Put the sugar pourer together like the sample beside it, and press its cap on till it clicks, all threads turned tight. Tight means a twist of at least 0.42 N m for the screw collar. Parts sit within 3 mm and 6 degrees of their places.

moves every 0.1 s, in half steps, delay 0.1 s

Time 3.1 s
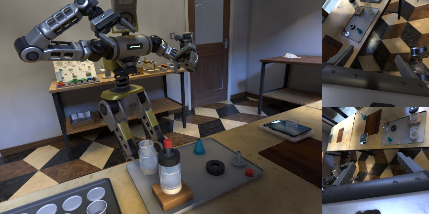C519 R461499463572564474438543434110e361501463 L522541512477567430436544563110e547550604

hold
B501500496
B504500486
B507500473
L500500498 B510500460
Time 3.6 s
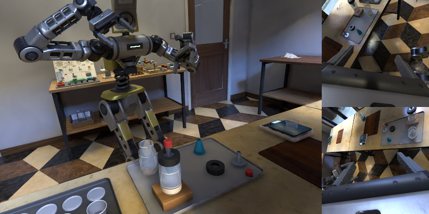C519 R459499462572564472436543436110e360501463 L521540509475567431438544565110e548550602

R498500498 B513499449
L498500498 B516499439
B518499432
B519499427
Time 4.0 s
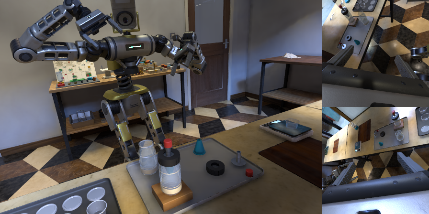C519 R445499455566564460427543447110e350502472 L514541492464567436449544574110e555550581

L500500500 B519499425
R498500500 B519499426
B518498430
B517499436
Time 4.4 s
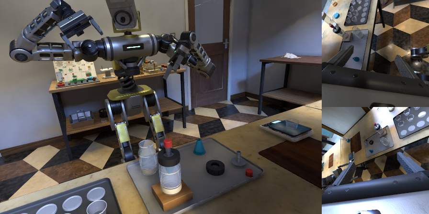C519 R425499451556564447417543464110e336502488 L501541470450567445467544584110e561550548

B515499444
B512500454
R502500500 B509500466
L502500502 B505500479
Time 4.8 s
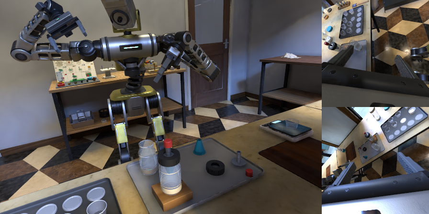C519 R411499449547564439412543478110e328502502 L489541457442567454481544588110e560550522

B503499493
R502500500 B508500508
B521501522
L504502498 B536501535
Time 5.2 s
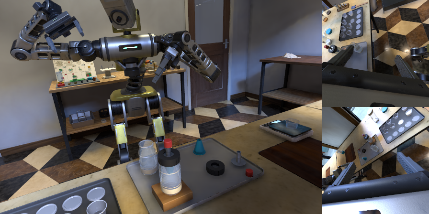C519 R411498447546563438412543479110e327501503 L489540455442567454482544588110e560550517

B548502546
R501502496 B556502554
R504500500 L502500500 B560503558
B560503559
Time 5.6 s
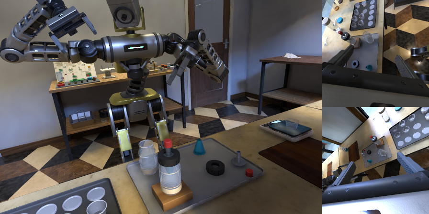C519 R433499422554564445416543466110e340501470 L509541441449567446469544584110e569550514

L502500500 B557503556
B550503549
B540502539
B527501527
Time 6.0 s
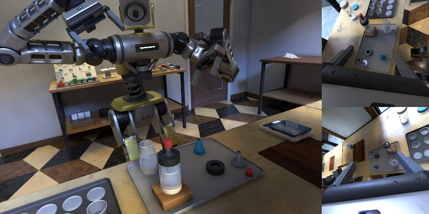C519 R461499398562564455423543453110e363501429 L533541429458567439456544578110e581550511

L496498502 B513500513
R494498503 L496498500
L496498500
hold
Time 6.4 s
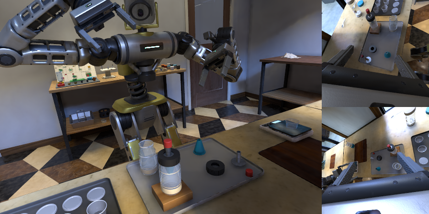C519 R468499394564564457424543451110e371501417 L539541427460567438453544577110e585550510

hold
hold
hold
R509512505505494495497 L494526499503492506491
R517526508511486489493 L487554496506482513479
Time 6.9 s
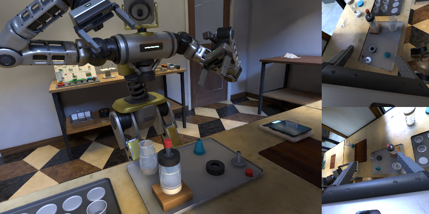C519 R467499394564564457424543451110e371501418 L538541427460567438453544577110e585550510

R522538511516482484500 L481574494510476519500
R526542513520478481496 L477584493511472521487
R526544515520476481500 L477590493511470521500
R526546515520478481496 L477592493511470521487
